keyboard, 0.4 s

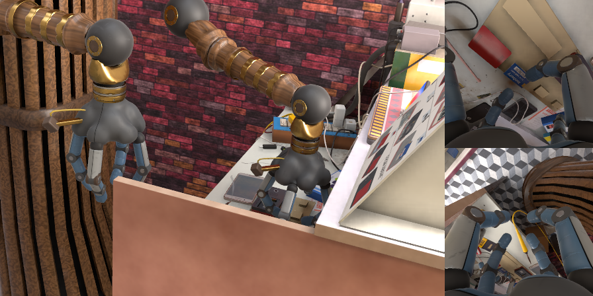R -174 565 1027, 0 100 0, 21 0 98, 50, tips 0 -35 179, 35 0 178, 0 34 179, -34 0 179. L 216 700 1168, -1 100 1, -93 -1 37, 38, tips 0 29 163, 145 0 159, 0 -28 163, -139 0 163. Base. Camera 739, 3 41 91, 100 -8 0

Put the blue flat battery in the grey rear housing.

R> x1 L> f12 s1 x1 ring 1 0 1
